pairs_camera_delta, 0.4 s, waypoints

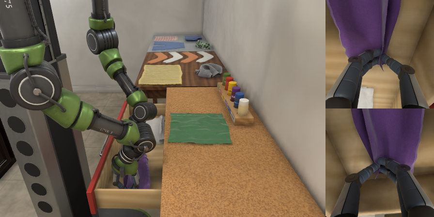R -124 295 862, 5 89 45, 100 -2 -6, 0, tips 0 -10 146, 12 4 147, -12 6 147. L -129 214 1023, 5 90 44, -100 3 5, 0, tips 0 10 146, 12 -5 147, -12 -6 147. Base. Camera 1369, -2 -89 -45

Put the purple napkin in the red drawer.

R: position x=-1 y=-4 z=-3 rotation rx=-0.1 ry=+0.0 rz=+0.0 grip=+1 thumb thumb_x=+0 thumb_y=+12 thumb_z=-5 index index_x=+0 index_y=-10 index_z=-4 middle middle_x=+0 middle_y=-10 middle_z=-4 | L: position x=+0 y=-5 z=-2 rotation rx=+0.1 ry=+0.0 rz=+0.1 thumb thumb_x=+0 thumb_y=-12 thumb_z=-5 index index_x=+0 index_y=+9 index_z=-4 middle middle_x=+0 middle_y=+8 middle_z=-3 | base forward=+0 left=+0 turn_left=+0.0
